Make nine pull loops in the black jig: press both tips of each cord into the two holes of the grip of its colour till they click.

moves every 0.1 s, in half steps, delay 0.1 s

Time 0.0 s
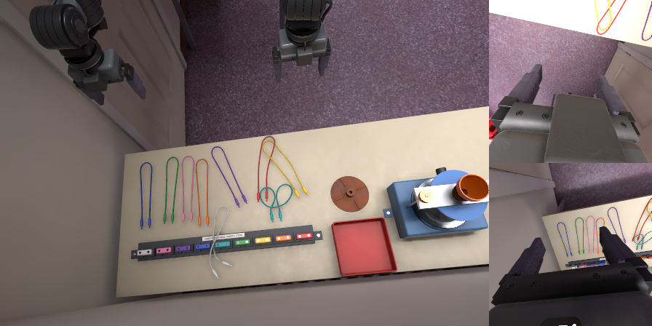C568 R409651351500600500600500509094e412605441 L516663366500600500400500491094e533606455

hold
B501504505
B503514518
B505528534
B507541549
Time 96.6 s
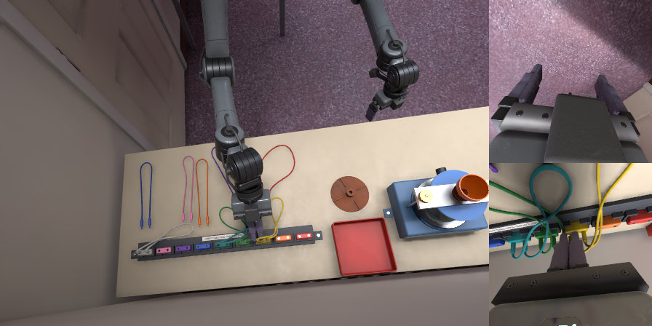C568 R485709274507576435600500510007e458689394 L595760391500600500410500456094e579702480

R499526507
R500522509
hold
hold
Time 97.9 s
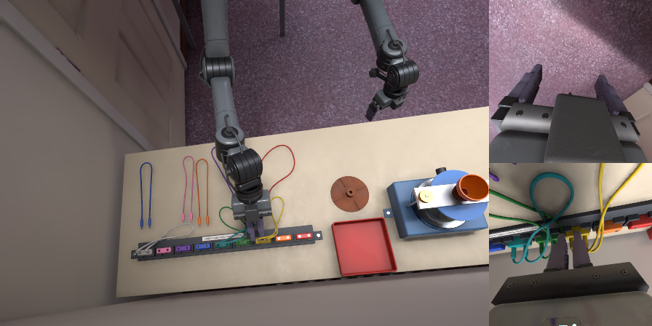C568 R485711275507576436600500510014e459690394 L595760391500600500410500456094e579702480

R500492504499498503500
R499488514499494507500
R499484530499482519500
R500478541495468532500
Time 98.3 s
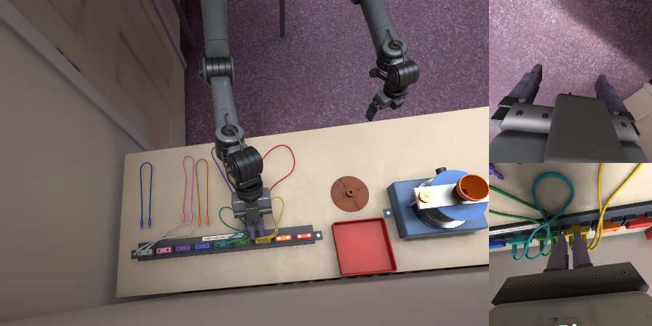C568 R485709277506576436599504514014e457690396 L595760391500600500410500456094e579702480

R501480547492450552500
R503486551493438570500
R505492550493430579500
R508496548497428582500
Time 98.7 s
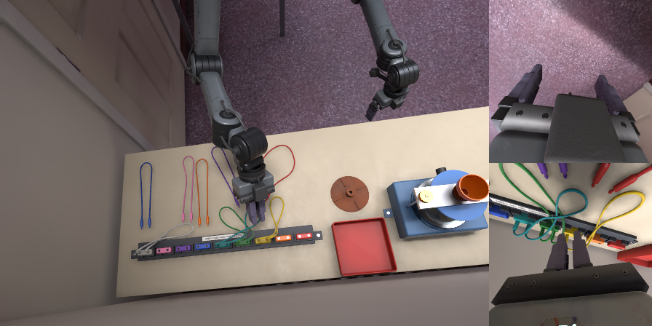C568 R485705288499574432575545548014e441688399 L595760391500600500410500456094e579702480

R510500547501430584500
R512500546503430585500
R515500544506432586500
R518500545511434586500
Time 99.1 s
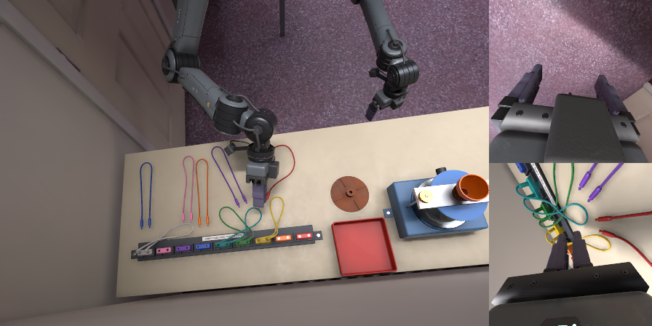C568 R487704298490570430501571571014e429679393 L595760391500600500410500456094e579702480

R521500546514434588500
R525502546516436587500
R527508545519440583500
R527514545520446578500e555536513
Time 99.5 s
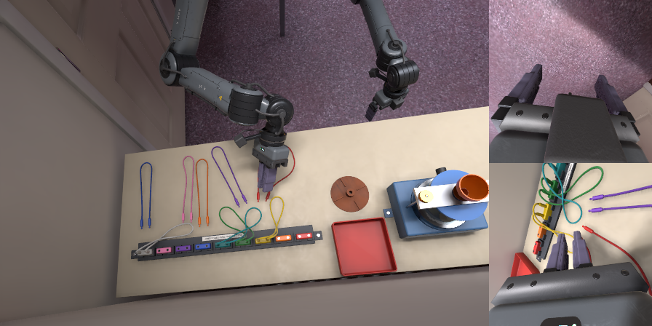C568 R492705308479567429428539558014e437681391 L595760391500600500410500456094e579702480

R519514535517460559500e536526515
R513512523511474537500e514512508
R505508509506488519500e502504504
R501502502501496506500e500502500
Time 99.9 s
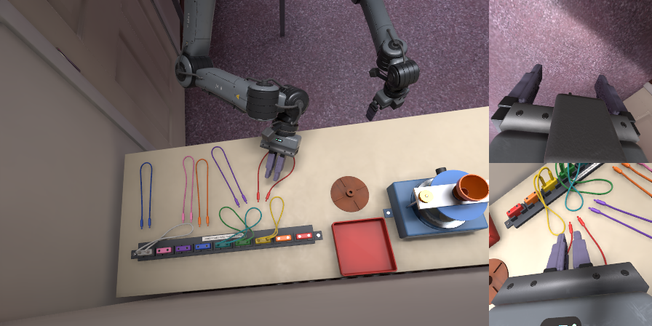C568 R496707315472564429407500537014e441685393 L595760391500600500410500456094e579702480

R500500500
hold
R499502498
R494506489
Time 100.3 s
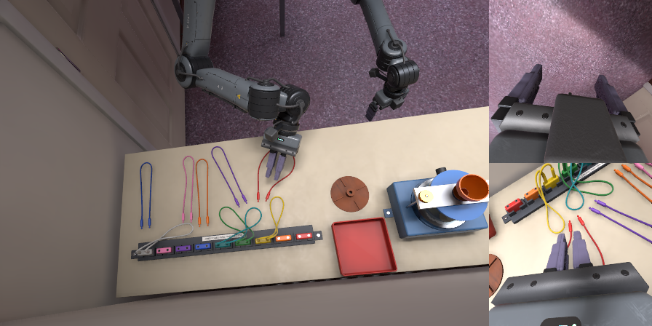C568 R496707315472564429407500536014e441685393 L595760391500600500410500456094e579703480

R489512476500502500500
R485520460
R482526451
R482528460
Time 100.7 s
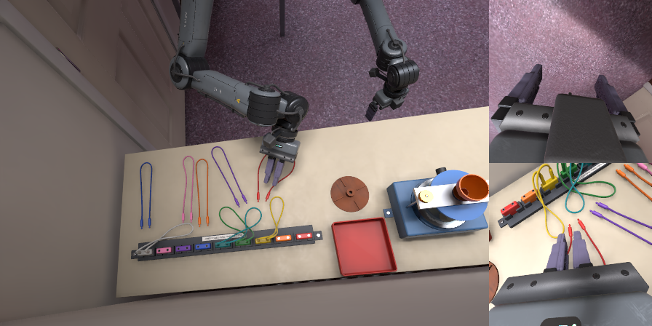C568 R493711309472564429407500537014e436675384 L595760391500600500410500456094e579703480

R488528475
R495524491502500499500
R499514498
R500506500
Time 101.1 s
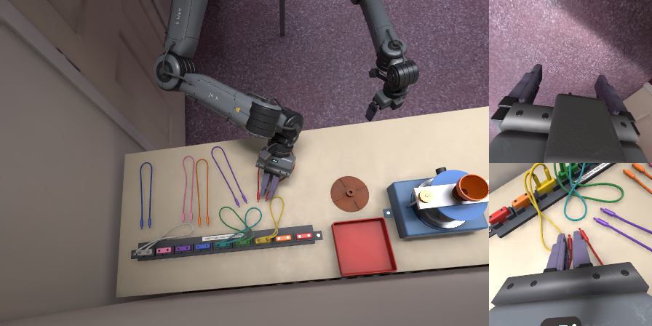C568 R491716304471564429407500537014e434668380 L595760391500600500410500456094e579703480

R500504500
R500504500500500500486
hold
hold
hold
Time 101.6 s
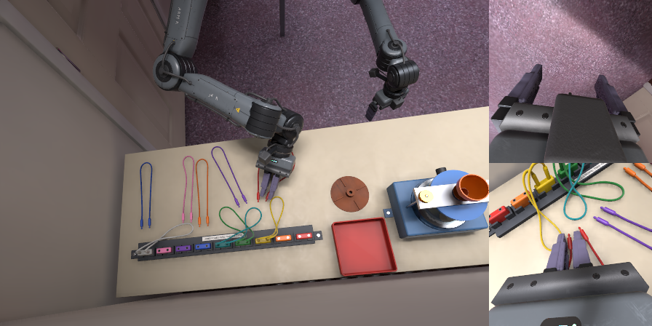C568 R491716304471564429407500538007e434668380 L595760391500600500410500456094e579702480

hold
hold
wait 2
R503496501499504494500
R504484498497508486500
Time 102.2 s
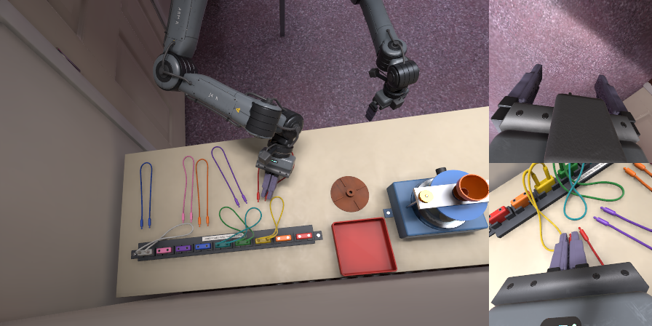C568 R491716304472565429408502539007e434669380 L595760391500600500410500456094e579703480

R512464493492520468500
R520452487485534449500
R527456483483546432500
R533464477481554419500
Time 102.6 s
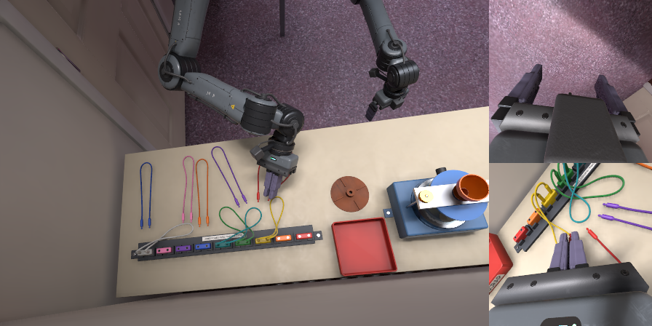C568 R495707301479567429427537557007e435674384 L595760391500600500410500456094e579703480

R538476474485558415500
R539484472489560414500
R539492472492562415500
R539492472493562417500
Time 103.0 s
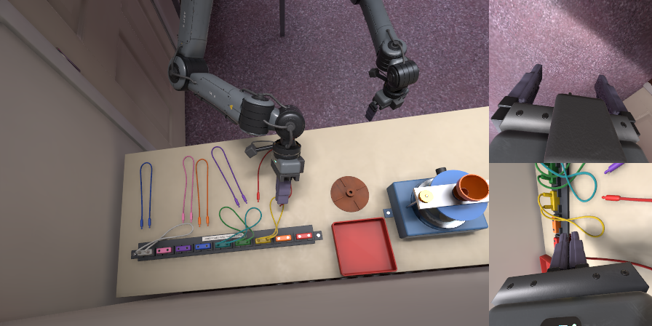C568 R505703294493571430506570571007e441680387 L595760391500600500410500456094e579703480

R539494472498564417500
R536494471503564418500
R536496471507564421500
R536498471508564423500
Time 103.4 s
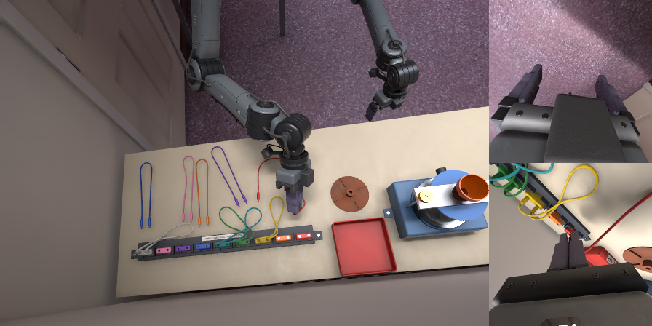C568 R513702288505575434575541552007e454687391 L595760391500600500410500456094e579703480

R532506466510560431500
R525512463511554441500
R517518461509540458500
R509518463504524475500
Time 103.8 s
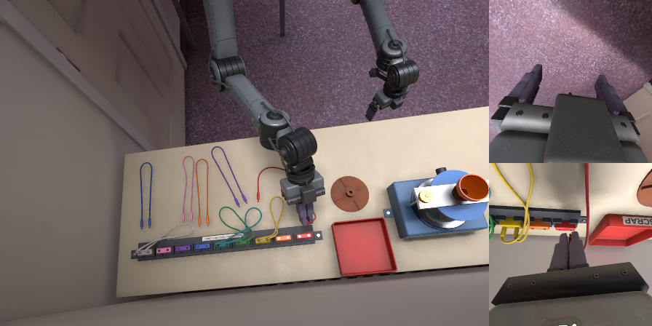C568 R518706280511577437597504522007e468688391 L595760391500600500410500456094e579703480

R503516476502512487500
R500510488502504495500
R500504496
hold
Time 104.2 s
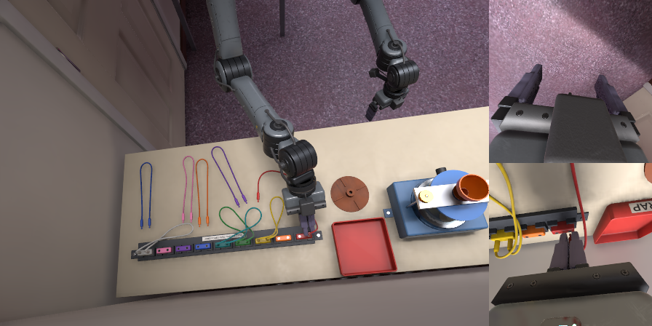C568 R518707277512577437598499518007e471687390 L595760391500600500410500456094e579703480

hold
hold
R500502500
R500506500
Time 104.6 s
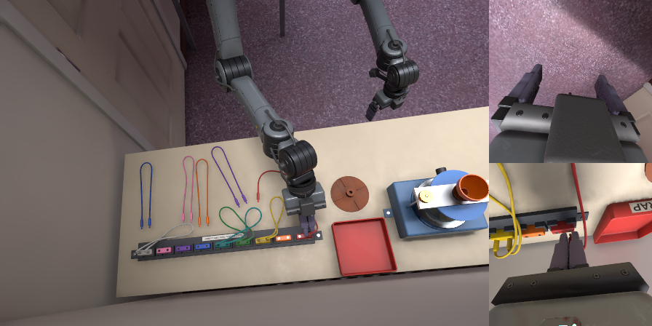C568 R518707277512577437598500519007e471687390 L595760391500600500410500456094e579703480

R500510500
R501512502
R499516503
R499520503
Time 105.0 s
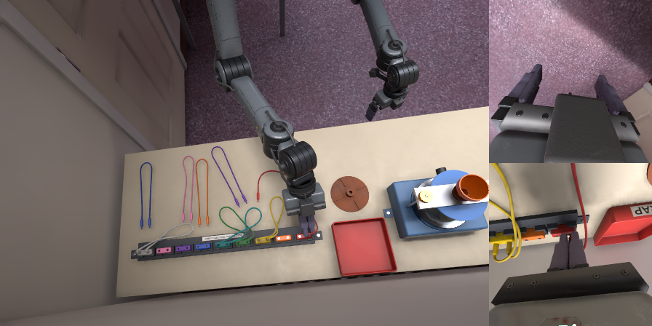C568 R518709277512576436598500519007e470687390 L595760391500600500410500456094e579702480

R498524505
R499526507
R499522507
hold
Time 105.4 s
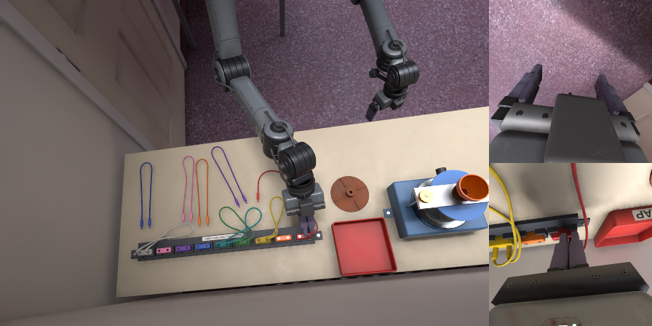C568 R518710277513575435598500519007e469688391 L595760390500600500410500456094e579702480

hold
R498514505
R499508503505500502510
R499506503503500501507
R499506503503500501500
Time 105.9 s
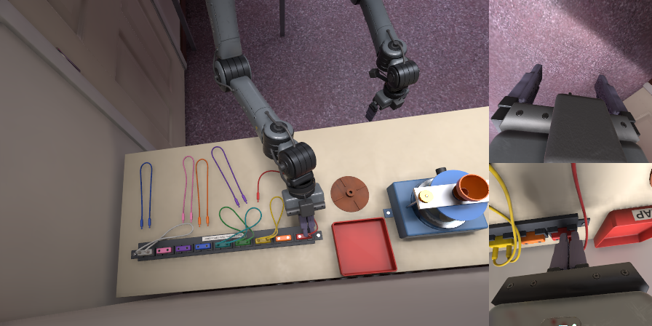C568 R518710277513576436598500519007e470688391 L595760391500600500410500456094e579703480

hold
hold
hold
R500498500
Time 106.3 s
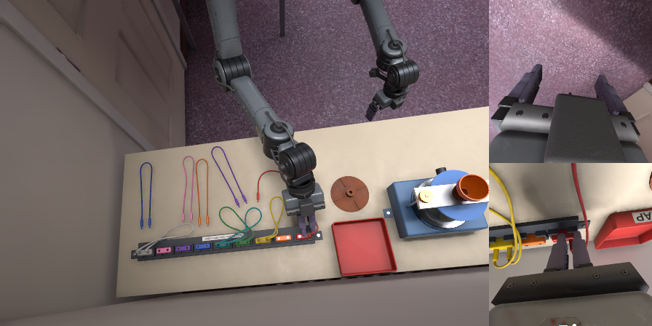C568 R518711278512576437598500519014e470688391 L595760391500600500410500456094e579703480

R498494505
R495488512498496505500
R488484525495484516500
R477478533494470526500
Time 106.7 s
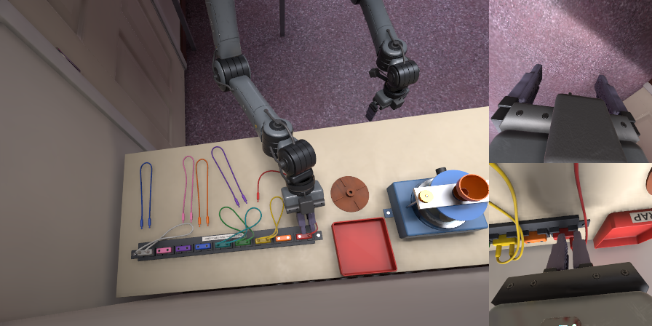C568 R517709280511576436597506524014e467689392 L595760391500600500410500456094e579703480

R465478540489452543500
R455482543486438558500
R452488542487430567500
R452492538486428570500
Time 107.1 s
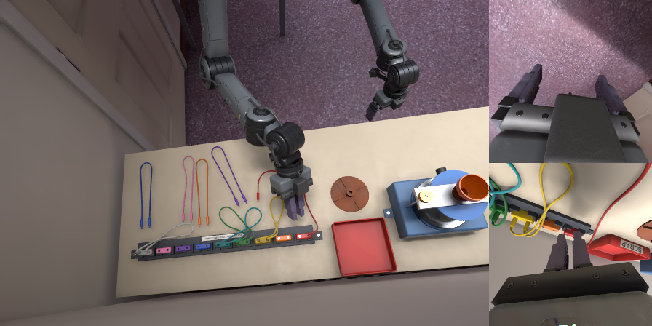C568 R507704291509574433561549562014e454690396 L595760391500600500410500456094e579703480

R454498537485428572500e410476502
R457500538486428574500e406464495
R459500538489430575500e410454490
R463500536489430575500e415446487
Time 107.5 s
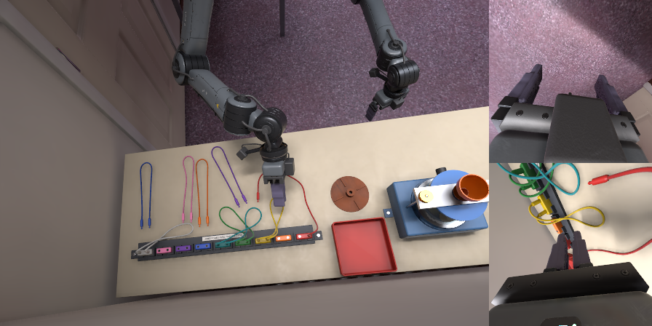C568 R497704299505570429487571569014e433683395 L595760391500600500410500456094e579702480

R466500537491432576500e418436484
R467502539492432577500e426428482
R469502540492434577500e433424482
R470504541492436577500e441424484
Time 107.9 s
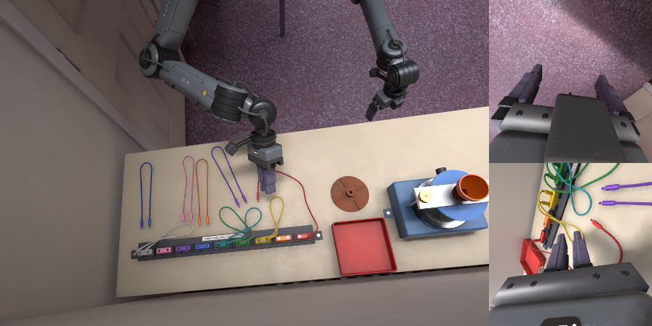C568 R491704307502568426427551545014e416667391 L595760391500600500410500456094e579702480

R475508541493438575500e450428489
R476514539495444569500e462434493
R482514530497460552500
R488510520499474535500
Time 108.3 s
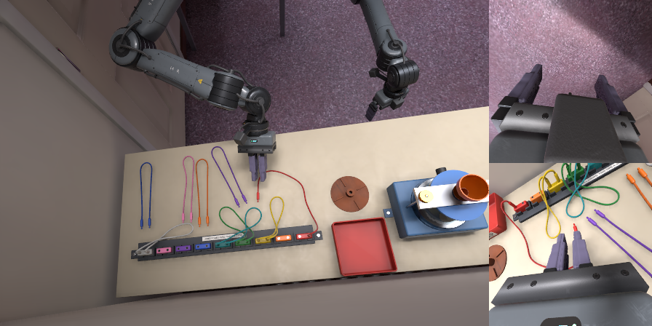C568 R485707315499564424400504505014e407653390 L595760391500600500410500456094e579702480

R494506510500488516500
R498502501500496504500
hold
hold
